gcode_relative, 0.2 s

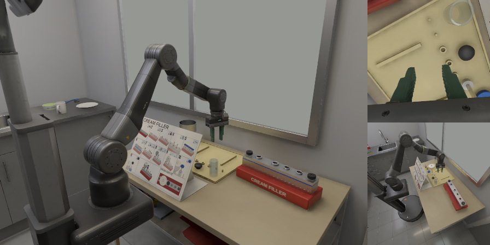R 655 -29 166, 0 -1 -100, -95 32 0, 39. Base. Camera -298 -807 665, 65 70 -32, 73 -69 -2

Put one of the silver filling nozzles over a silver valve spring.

G91 G1 X-14.1 Y40.5 Z-1.4 A0.3 B0.0 C8.1 S42.3
